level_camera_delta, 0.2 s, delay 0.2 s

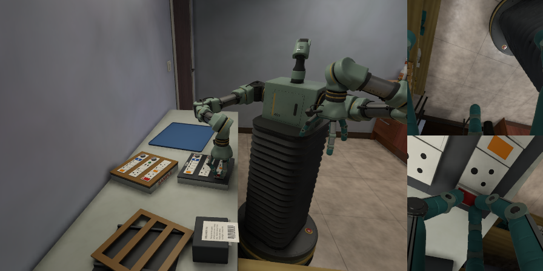R 72 589 843, 0 100 0, 97 0 -25, 12, tips 0 -25 147, 8 4 147, -7 4 147. L 429 363 715, 0 100 0, -70 0 72, 142, tips 0 82 147, 71 -41 147, -71 -41 147. Base. Camera 658, -1 43 90, 100 1 0

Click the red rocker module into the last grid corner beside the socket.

R501529502500500500498t500502499i498500500m500500500 L500500500 B500500500
